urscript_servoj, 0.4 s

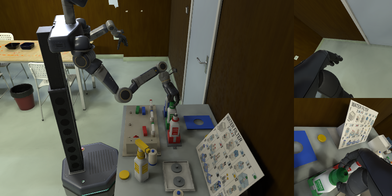R joints 24 47 -45 71 -5 -102 79, 588 -305 197, 0 -1 -100, 36 -93 1, 29, tips 10 24 124, 25 68 125, 7 69 126, -10 43 56, -22 41 51. L joints 94 65 -69 107 46 -86 37, 412 500 313, 0 0 -100, -79 -62 0, 96, tips 15 12 123, 21 -106 124, 4 -106 125, -13 -107 122, -28 -104 102. Torso joints 667. Base. Camera 104 -1419 986, 23 82 -53, 96 -27 0
servoj([0.4242, 0.8285, -0.7843, 1.2420, -0.0960, -1.7761, 1.3828]) # right
rq_move(177) # right
set_thumb([0.010, 0.024, 0.124]) # right
set_index([0.025, 0.068, 0.125]) # right
set_middle([0.007, 0.069, 0.126]) # right
set_ring([-0.010, 0.043, 0.056]) # right
set_little([-0.022, 0.041, 0.051]) # right
servoj([1.6337, 1.1392, -1.2125, 1.8604, 0.8049, -1.5052, 0.6535]) # left
rq_move(0) # left
set_thumb([0.015, 0.012, 0.123]) # left
set_index([0.021, -0.106, 0.124]) # left
set_middle([0.004, -0.106, 0.125]) # left
set_ring([-0.013, -0.107, 0.122]) # left
set_little([-0.028, -0.104, 0.102]) # left
set_torso([0.667])
set_base([0.000, 0.000, 0.0000])

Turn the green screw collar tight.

servoj([0.4205, 0.8320, -0.7806, 1.2388, -0.0951, -1.7835, 1.3885]) # right
rq_move(144) # right
set_thumb([0.012, 0.017, 0.124]) # right
set_index([0.025, 0.076, 0.125]) # right
set_middle([0.007, 0.076, 0.125]) # right
set_ring([-0.010, 0.042, 0.058]) # right
set_little([-0.022, 0.042, 0.052]) # right
servoj([1.6346, 1.1391, -1.2124, 1.8615, 0.8050, -1.5055, 0.6535]) # left
set_base([0.000, 0.000, 0.0001])
